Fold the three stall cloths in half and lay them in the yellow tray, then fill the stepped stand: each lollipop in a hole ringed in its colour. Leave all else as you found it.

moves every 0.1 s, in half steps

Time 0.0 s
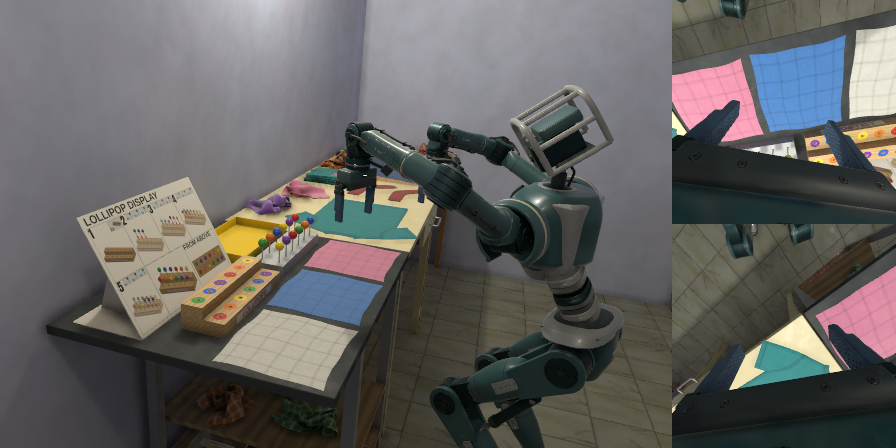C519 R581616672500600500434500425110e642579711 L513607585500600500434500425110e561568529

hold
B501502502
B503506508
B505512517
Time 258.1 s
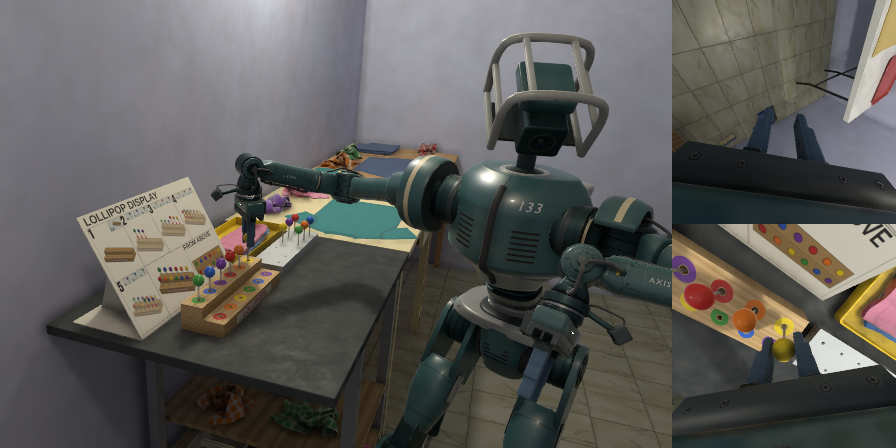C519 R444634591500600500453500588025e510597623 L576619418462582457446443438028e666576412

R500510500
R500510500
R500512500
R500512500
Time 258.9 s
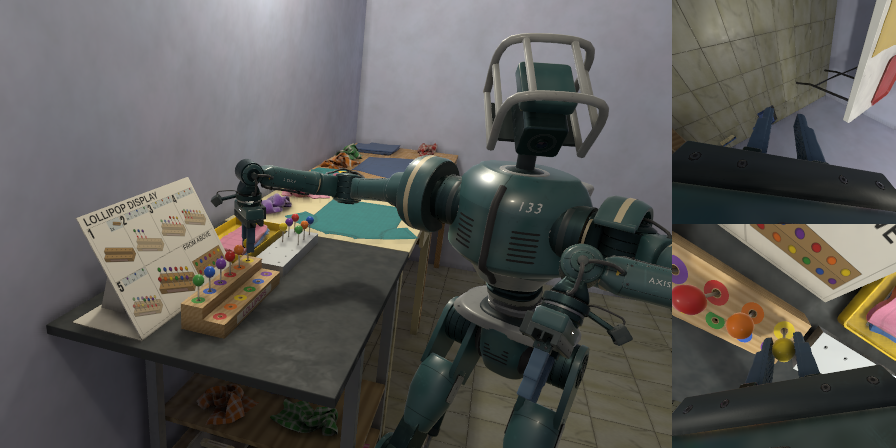C519 R444638591500600500453500588025e510597623 L576619418462582457446443438028e666576412

R500506500
R500508500
R500500500
hold
hold
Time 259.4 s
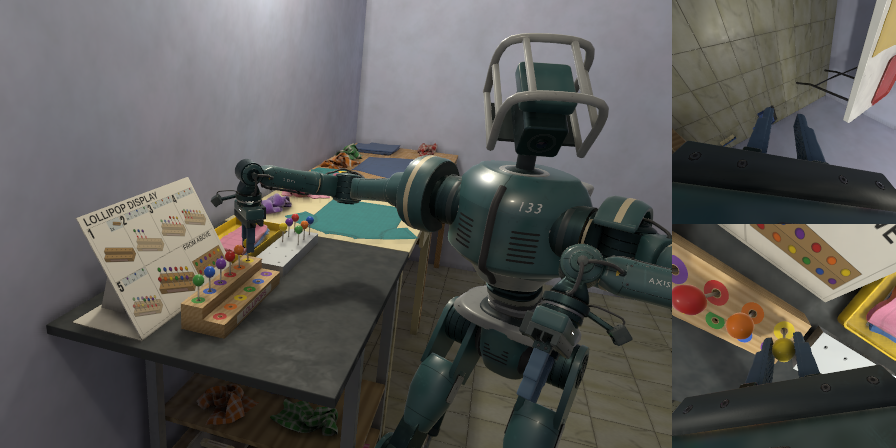C519 R444638591500600500453500588025e510597623 L576619418462582457446443438028e666576412

hold
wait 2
R500500500500500500515
hold
hold
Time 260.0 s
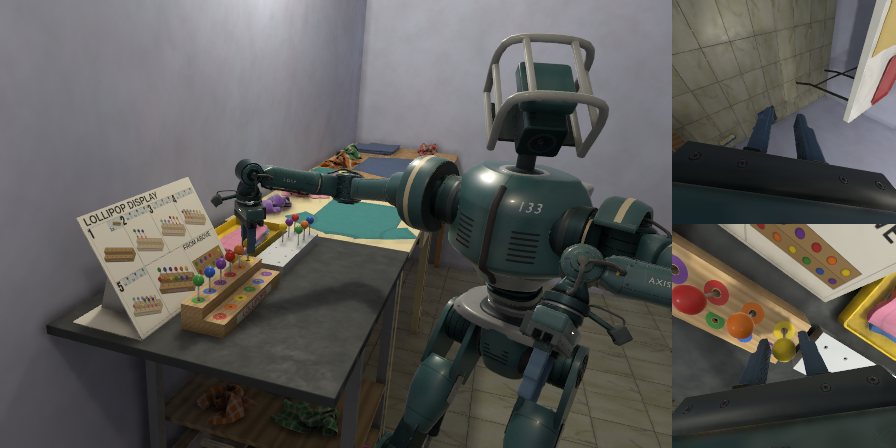C519 R444638591500600500453500588040e510597623 L576619418462582457446443438028e666576412

hold
R500494500
R500476500
R501454503
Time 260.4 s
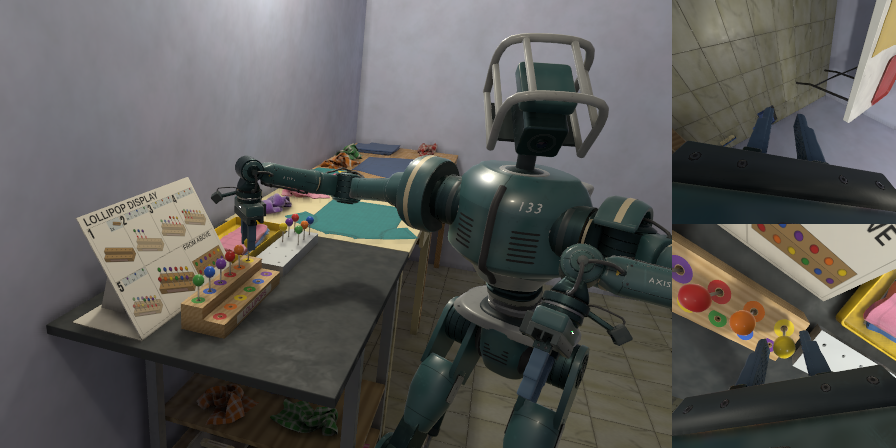C519 R444634591500600500453500588040e510597623 L576619418462582457446443438028e666576412

R504432509
R509428525
R517460557
R525494584
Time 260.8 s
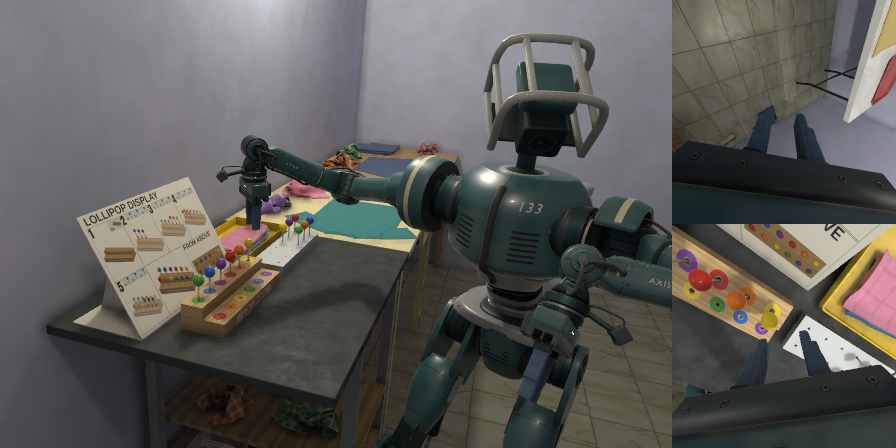C519 R446623600499600500453500588040e510597623 L576619418462582457446443438028e666576412

R529510593
R529510593
R529508593500500500500
R529508593
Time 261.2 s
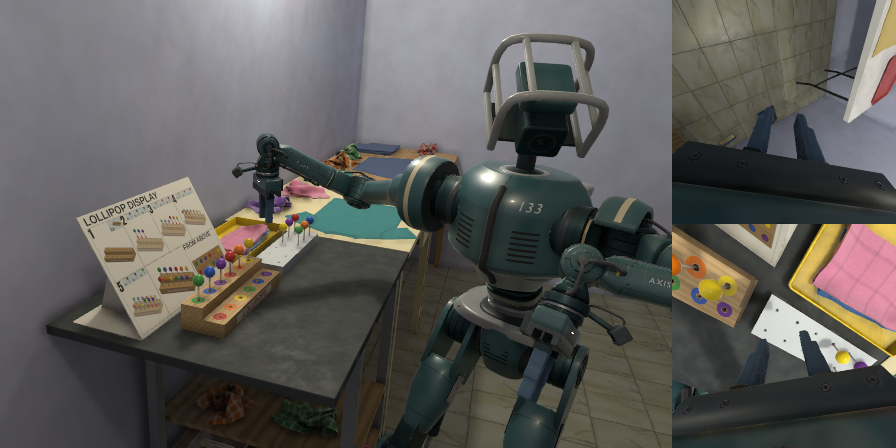C519 R453625621499600499453500588040e520601627 L576619418462582457446443438028e666576412

R529508593e538496518
R528508591e532490517
R530508591
R529510593
